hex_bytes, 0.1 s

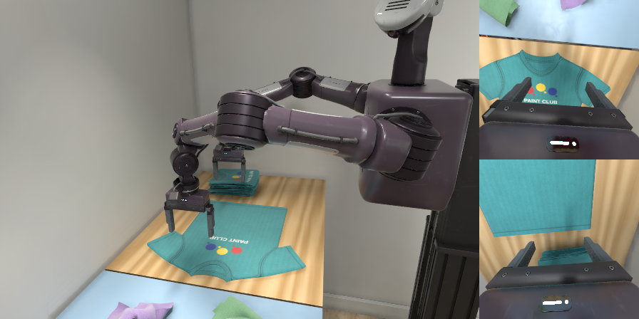R -54 486 1150, 0 100 0, -97 0 26, 99. L -153 486 774, 0 100 0, -96 0 26, 110. Base. Camera 610, -1 34 94, 100 3 0

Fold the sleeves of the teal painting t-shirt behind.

80283788C7F67FD80166280483888B8008008005D1800800800
